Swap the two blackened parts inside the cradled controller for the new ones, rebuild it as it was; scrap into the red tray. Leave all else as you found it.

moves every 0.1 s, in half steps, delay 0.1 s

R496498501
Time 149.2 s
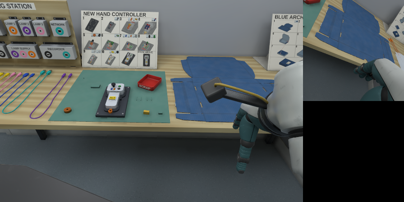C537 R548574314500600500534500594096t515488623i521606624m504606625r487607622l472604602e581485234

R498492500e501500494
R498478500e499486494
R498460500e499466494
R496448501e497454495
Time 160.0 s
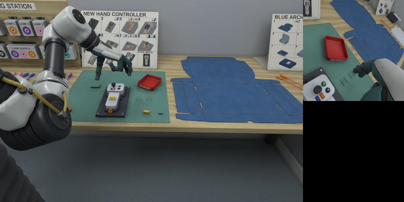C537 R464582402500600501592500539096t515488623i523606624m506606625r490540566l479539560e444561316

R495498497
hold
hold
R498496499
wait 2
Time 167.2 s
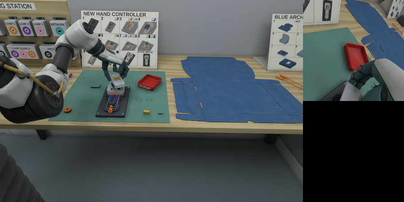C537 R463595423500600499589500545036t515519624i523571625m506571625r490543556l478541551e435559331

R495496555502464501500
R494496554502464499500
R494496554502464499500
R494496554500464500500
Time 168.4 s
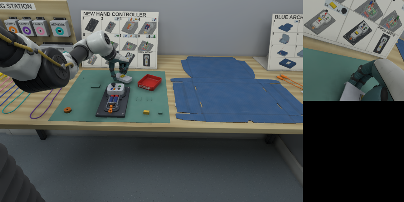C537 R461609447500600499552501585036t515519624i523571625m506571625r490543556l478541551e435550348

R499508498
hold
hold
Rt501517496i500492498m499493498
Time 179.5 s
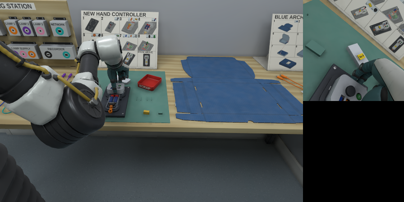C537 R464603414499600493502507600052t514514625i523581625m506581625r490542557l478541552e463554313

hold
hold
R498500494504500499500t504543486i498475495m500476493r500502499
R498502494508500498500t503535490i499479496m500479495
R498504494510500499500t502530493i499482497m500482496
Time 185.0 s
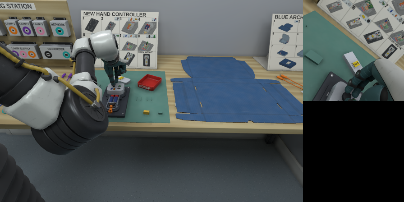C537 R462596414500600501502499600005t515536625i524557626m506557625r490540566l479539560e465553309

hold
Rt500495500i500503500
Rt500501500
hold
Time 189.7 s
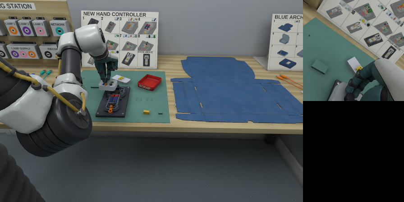C537 R452592414500600500511500599010t515531624i523557625m506557626r490543556l478542551e456558311

R415498499500522500500
R431502499500518500500
R452520499500512500500
R473540499500508500500
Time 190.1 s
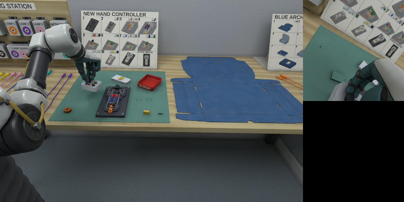C537 R435593414500600500525500597010t515531624i523557625m506557626r490543556l478542551e431565313

R487548497
R495542497
R498530499
R498518501
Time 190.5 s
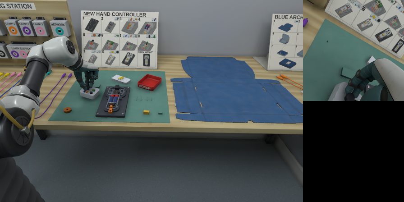C537 R433603414500600500528500596010t515531624i523557625m506557626r490543556l478542551e425565312

R498508501
hold
hold
Rt499508498i500497499
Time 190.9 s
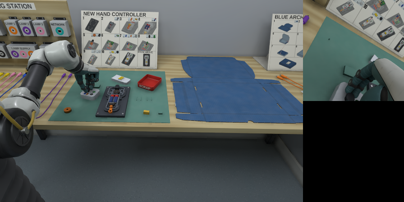C537 R433605414500600500528500596010t515531624i523557625m506557626r490543556l478542551e425565311

Rt500503499i500499499m500498499
Rt500499500i500501500m500501500
Rt500497500i500503500m500503500
Rt500496500i500505500m500505500
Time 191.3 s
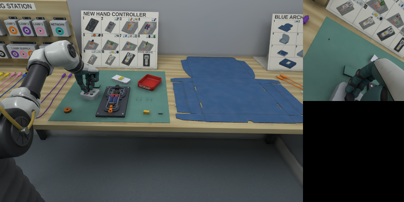C537 R433605414500600500528500596013t515530624i524558625m506558626r490543556l478542551e425565311

Rt500491500i500511500m500513499r500498504l500499503
Rt500495500m500510499
Rt500499500m500506500r500498507l501498506
Ri500502500
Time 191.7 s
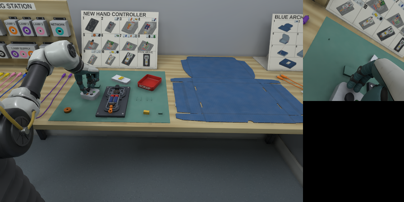C537 R433605414500600500528500596031t515523624i524568625m506569625r490541559l478541553e425565311

R499488498l500500503
R499476498r500500502l500500502
R498470499r500500502l500500502
R498470499r500500502
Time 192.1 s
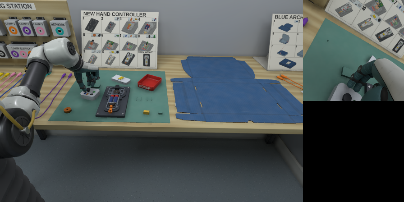C537 R433602414500600500528500596029t515525624i524569625m506570625r490541564l478540558e425565311

R498478501r500500502
hold
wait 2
Rt500499500i500501500m500499500
Rt500493502i499508502m499492495
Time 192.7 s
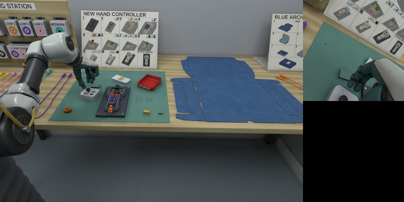C537 R433599414500600500528500596029t515525624i524569625m506569625r490541566l478539559e425565312

Rt500481502i497521502m499479480
Rt500471500i496530500m499477465
Rt500471497i494527496m499485462
Ri496516496m500496472
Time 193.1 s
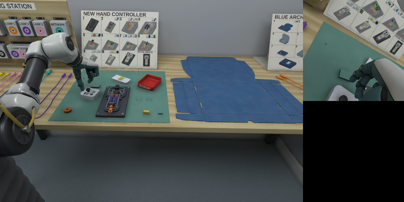C537 R433599414500600500528500596047t515507626i521590628m505549605r490541566l478539559e425565312

Ri496506498m501498487
Rm501499493
Rm501499496
Rt500499500
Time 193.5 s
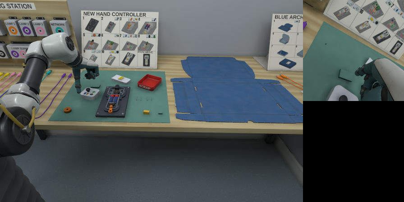C537 R433599414500600500528500596070t515489623i516605624m506543577r490541566l478539559e425565312

hold
R499496498500502500500t500515502i499486502
R505496495499508498500t500517501i499483500
R513498488499516498500t500513500i500485496
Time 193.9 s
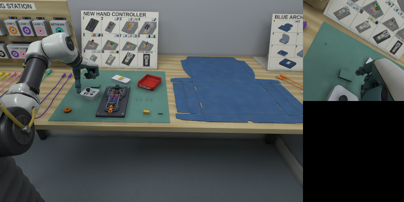C537 R433599414500600500528500596067t515491624i515602625m506543574r490541566l478539559e425565312

R522498481500526500500t500507496i500489488
R531496477500534500500t500505492i500496492
R534496474500538500500t500504493i500497493
R534498474500540500500t500502495
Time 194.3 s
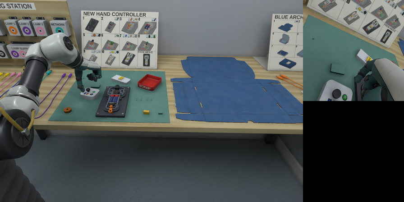C537 R438598411500600500545500590041t515507621i515583616m506543574r490541566l478539559e426565310

R534498474500540500500t500502498i500498499
R532498474499538498500t500506498i500495499m500500498r500500499l501500499
R532498474499538498500t500502498i500499500m499500500r500499500l500500501
R534498474499538498500t500504500i500497500m500500499r500500499l501500500
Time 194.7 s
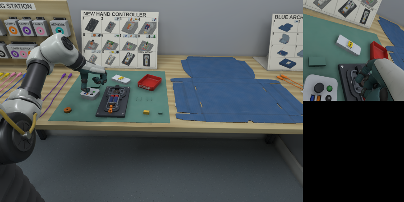C537 R445599405500600500568500573036t515511616i515581613m506543574r490541566l479539559e428566308

R534498474500540500500t500499498i500503501m500500501r500500501l500500501
R534498474500540500500t500499498i500503500
R534496474500538500500
R532496474498538499500
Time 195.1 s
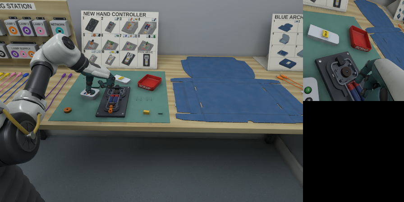C537 R453599400500600500586500551035t515512614i515581614m506543574r490540566l479539560e431565308

R533498476498538499500
R533498476500538500500
R532498474500538500500
R532500474500538500500
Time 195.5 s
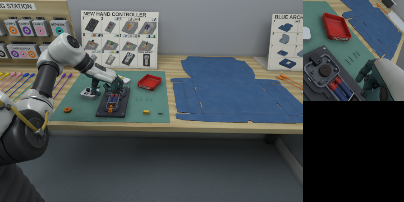C537 R460599395500600500597500525036t515512613i515582613m506543574r490540566l479539560e435565309

R529506479500534500500
R522514483499526498500
R510520491498514499500
R503520495
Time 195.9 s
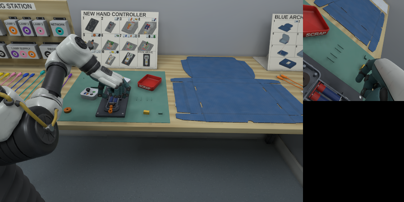C537 R467601390500600500600500501036t515512613i515583613m506543574r490540566l479539560e439564310

hold
R498502499500500500500
hold
hold
R498504501502500499500
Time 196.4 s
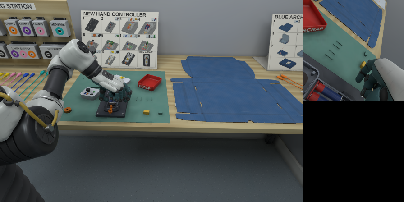C537 R467604389500600499600500498036t515512613i515583613m506543574r490540566l479539560e439564310

R499512502
R498514501
R498512501
R500508500
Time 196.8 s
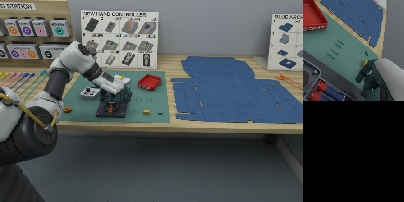C537 R467606390500600500600500498036t515512613i515583613m506543574r490540566l479539560e439564310

R502504499
R504504499
R506502498
R508502498
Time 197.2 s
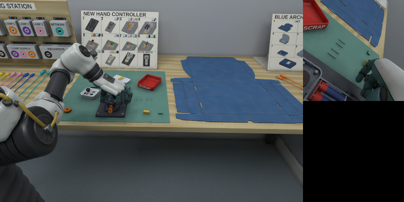C537 R468607390500600500600500498036t514511612i515583613m506543574r490540566l479539560e439564310

R508500498t501500500
R506500498
R506498498
R504496499
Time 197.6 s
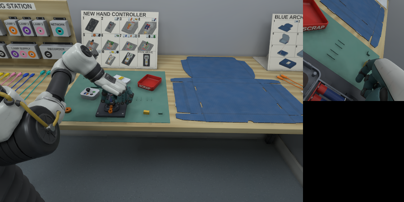C537 R469607390499600500600501498038t515509613i515583613m506543574r490540566l479539560e440563309

Rt500503499
R502496499
R502494499t500504499
R504492499
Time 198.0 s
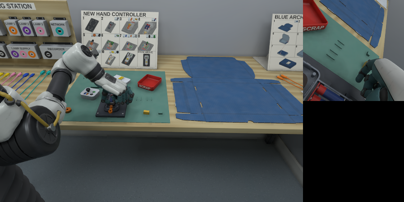C537 R469607390500600500600500498039t515509613i515583613m506543574r490540566l479539560e441563309

Rt500505499
R504492499
hold
R504492501t499506498
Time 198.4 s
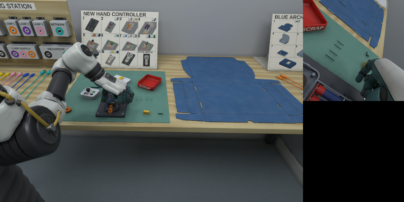C537 R469606390500600500600500498038t516509613i515583613m506543574r490540566l479539560e441563309

hold
R506492500
Rt499506498
R508492500
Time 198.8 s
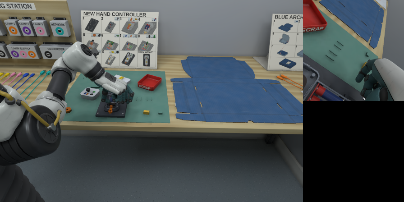C537 R469606390500600500600500498038t515510613i515583613m506543574r490540566l479539560e441563310

Rt499507497
R508492500
R510492499
Rt499507497
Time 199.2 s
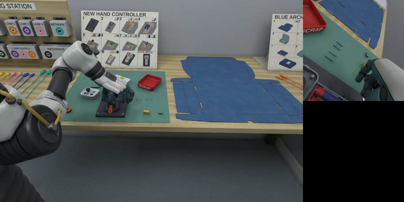C537 R470605390500600500600500498038t515510613i515583613m506543574r490540566l479539560e442563310

R510494497t499507497
hold
R510496497
R506496498t500501500
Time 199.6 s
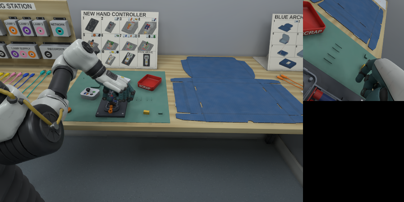C537 R471604390500600500600500498033t515514611i515583613m506543574r490540566l479539560e443563310

R498490501t501496502
R492486500t501495502
R485486500
R481492499t500498501
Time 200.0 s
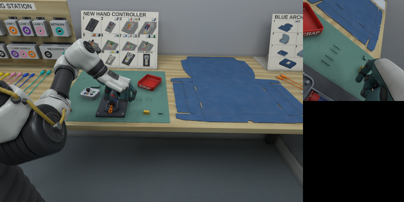C537 R472603390500600500600500498035t515513611i515583613m506543574r490540566l479539560e443563310

R482496501
R488498501
R494498500
hold
